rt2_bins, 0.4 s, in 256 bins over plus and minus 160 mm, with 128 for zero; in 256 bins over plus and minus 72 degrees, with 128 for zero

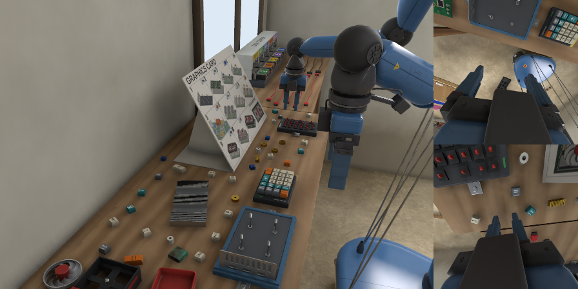R 491 -266 33, 0 0 -100, 100 -4 0, 28. L 361 447 200, 0 0 -100, 0 -100 0, 94. Base. Camera 427 1083 564, 23 -85 -47, -97 -26 0

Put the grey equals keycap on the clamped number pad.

0 132 134 144 128 128 127 179 128 128 128 128 128 128 0 128 128 128
